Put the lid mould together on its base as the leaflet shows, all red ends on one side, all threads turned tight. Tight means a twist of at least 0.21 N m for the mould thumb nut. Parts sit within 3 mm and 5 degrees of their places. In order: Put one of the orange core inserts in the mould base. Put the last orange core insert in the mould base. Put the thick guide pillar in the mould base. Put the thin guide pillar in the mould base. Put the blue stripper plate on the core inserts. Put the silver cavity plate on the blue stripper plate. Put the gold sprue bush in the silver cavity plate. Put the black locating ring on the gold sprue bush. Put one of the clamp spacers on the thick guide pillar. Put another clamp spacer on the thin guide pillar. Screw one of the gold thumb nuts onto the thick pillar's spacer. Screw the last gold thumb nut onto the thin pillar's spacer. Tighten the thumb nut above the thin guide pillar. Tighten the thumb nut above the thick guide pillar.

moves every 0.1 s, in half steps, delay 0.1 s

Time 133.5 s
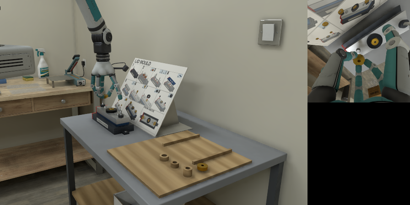C515 R446573552501600499419501442025t500481646i589471645m513518647r487517646l404468642e414431497

R494514512
R500510500m492489493r509490494
R500502497
hold
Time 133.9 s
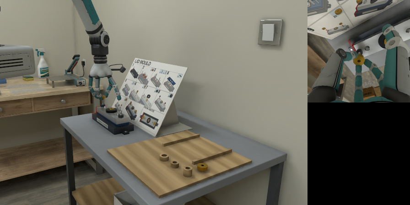C515 R442575559501600500427501432025t500481646i589471645m513518647r488517646l404468642e413434500

hold
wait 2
R502498496
R504498495
hold
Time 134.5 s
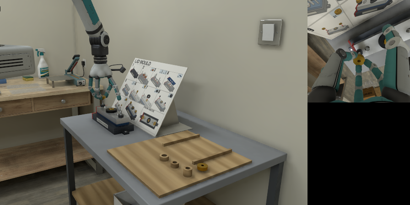C515 R442576559501600500427501432025t500481646i589471645m513518646r488517647l404468642e413434500

hold
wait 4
R502500499
R502502499
R502504496
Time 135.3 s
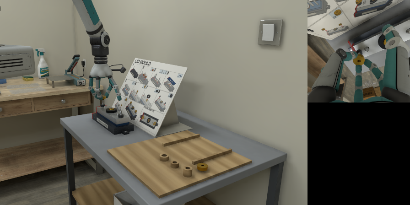C515 R443576559501600500427501432025t500481646i589471645m513518646r488517647l404468642e413434500

R502504496
R500504497
R500504500
R500506497
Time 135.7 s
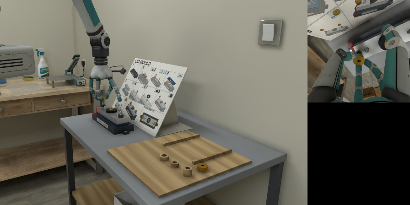C515 R443577559501600500427501432025t500481646i589471645m513518646r488517647l404468642e413435500

R500508497
R500508497
R500508497
R500508497
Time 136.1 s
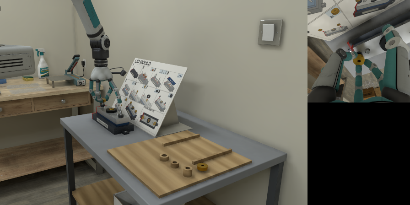C515 R443579559501600500427501432025t500481646i589471645m513518646r488517647l404468642e414437501

R500506497
Rt500512494m491489493r509490493
hold
hold
R502500499500516500500
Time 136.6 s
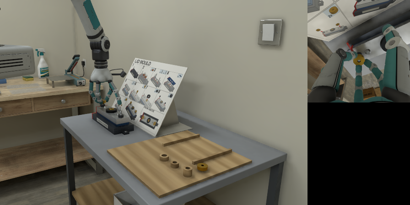C515 R443581559501600500427501432025t500481646i589471645m513518646r488517646l404468642e414438502

R503500498500538500500
R502498496501568502500
R502500496501594502500
R502500496500604500500
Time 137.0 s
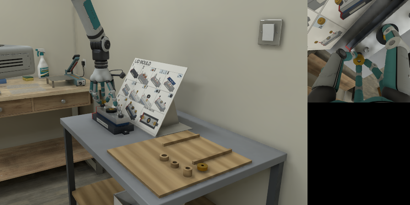C515 R443581559500600500407501463025t500481646i589471645m513517646r488517646l404468642e414438502

R502498496500606500500
R502500496500606500500
R502500496502606499500
R500498497502606499500
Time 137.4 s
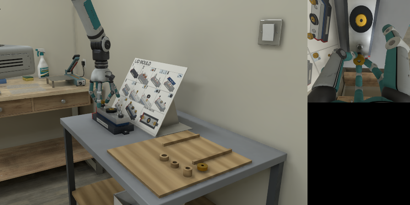C515 R443581558501600500409500541025t500481646i589471645m513518646r488517646l404468642e414438502

R500500497500606500500
R500500497501606502500
R499498496501606502500
R499500496500606500500
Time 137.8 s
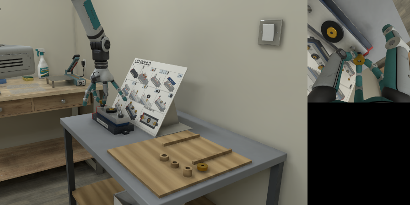C515 R443581558500600500465500594025t500481646i589471645m513517646r488517646l404468642e414438502

R500500497500608500500
R500498497502608499500
R500500497502606499500m490490493r508490494
R499500498501606502500
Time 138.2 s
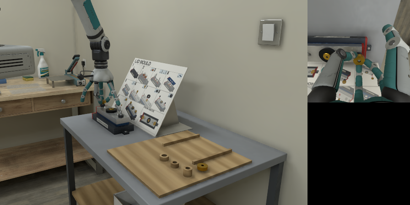C515 R442581558501600500543499590025t500481646i589471645m513517646r488517646l404468642e414438502

R499500498501606502500
R500500497500606500500
R500500497500606500500
R499500498502606499500
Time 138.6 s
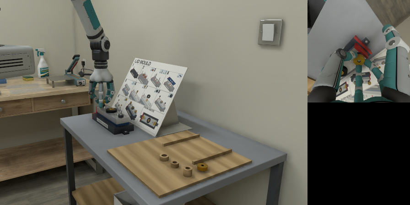C515 R442581558500600500595500532025t500481646i589471645m513517646r488517646l404468642e414438502

R500500497502606499500
R502500499500606500500
R502500499501606502500
R502500499502606499500
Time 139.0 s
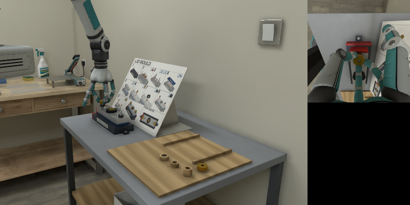C515 R442581558500600500589499455025t500481646i589471645m513517646r488517646l404468642e414438502

R502500499502606499500
R502500499500606500500
R502500499500606500500
R502500499502606499500
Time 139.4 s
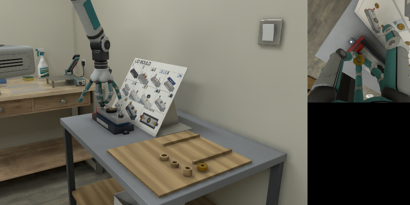C515 R442581559501600500539500408025t500481646i589471645m513518646r488517646l404468642e414438502

R502500499502600499500
R502498499500562500500
R502500499500522500500
hold
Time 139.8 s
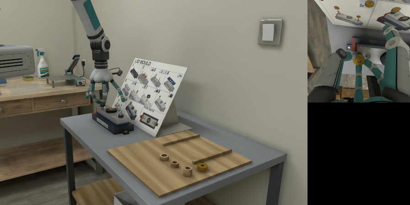C515 R442581559500600500473500404025t500481646i589471645m513518646r488517646l404468642e414438502

hold
R502498499t500509495m493493495r506492495
Rt500503499m497497499r502497499
R500496497t500499500m501500500r500501500
R500494497
R500482497m500500499r500501499
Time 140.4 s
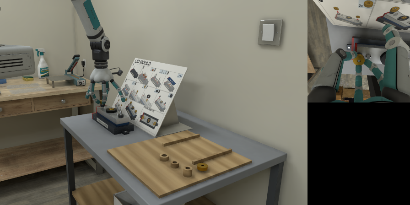C515 R442581559501600500473500404028t500479647i589471645m514519647r487518647l404468642e414438502

R502466496t500499499m500501499
R508454484500494500500t500497500i502499499m501503500r498502500l499500499
R517450468500486500500t500492500i510497495m504506500r496505500l492498495
R534466441501474502500t500490500i513496492m506508500r494508500l490497493
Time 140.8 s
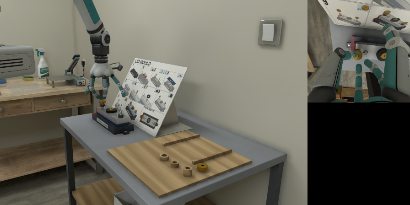C515 R444573557501600500476500403031t500477646i590471644m514520646r486519646l404468642e413434499

R549486415501462502500t500489500i516495490m506508500r494508500l490497493
R559498401500456500500i514495490m504505500
R564498397500452500500i511496492l496499497
R568500396500452500500l496499496
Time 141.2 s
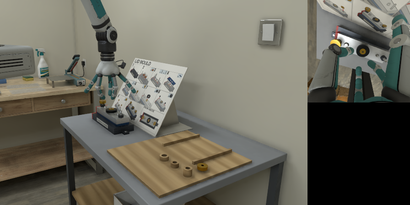C515 R454571539500600501505501400052t500466647i608465633m520528646r480527646l394465635e418427490

R570500395497452500500i503499497l496499496
R571498397499452498500i501500499
R573498400500452500500
R573498400500454500500
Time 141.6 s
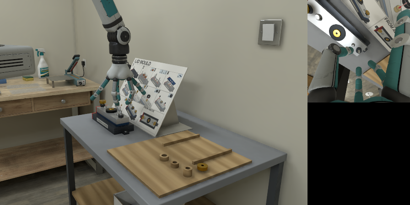C515 R468571520500600501536501407053t500465647i612464630m520528646r480528646l393466635e426424479

R574500402499454498500
R574500402499452498500
R576498403497452500500
R576498403497454500500
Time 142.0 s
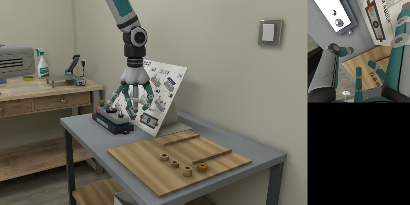C515 R486571496500600501569501428054t500465647i612464630m520528646r480528646l394466635e435424468

R576498403499454498500
R577498405499454498500
R577498405499454498500
R577500405499454498500
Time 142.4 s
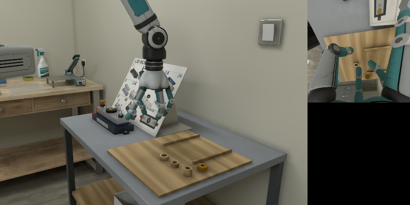C515 R501571478500600501588501452054t500465647i612464630m520528646r480528646l394466635e443427457

R577500405500454500500
R577504405500454500500
R577512405499456498500
R575536406499456498500
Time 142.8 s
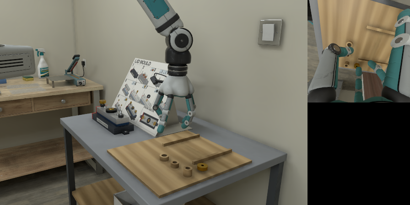C515 R521572454499600501599501489054t500465647i612464630m520528646r480528646l394466635e451433446

R573558410499456498500
R562570425499464498500
R546566444499472498500
R522546469499484498500
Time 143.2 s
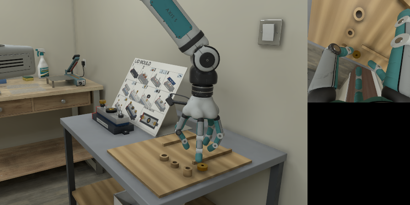C515 R536584436499600500598501518054t500465647i612464630m520528646r480528646l394466635e461449437

R507522490
R500506500
R497502500500500497500
R497500500
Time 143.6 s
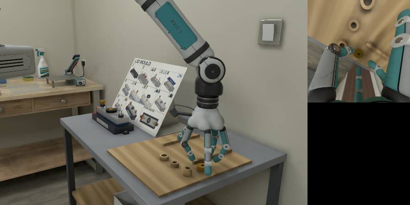C515 R538589434499600500597501523054t500465647i612464630m520528646r480528646l394466635e464456435

hold
hold
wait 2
R494496502
hold
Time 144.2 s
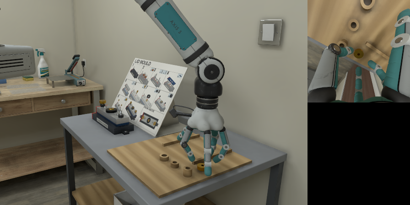C515 R538590434500600500597500523054t500465647i612464630m520528646r480528646l394466635e464456435

hold
R497498500
hold
Rt500501500l494498494
R497502500t500504500m498497500r502497500
R497510500t500505500r503496500
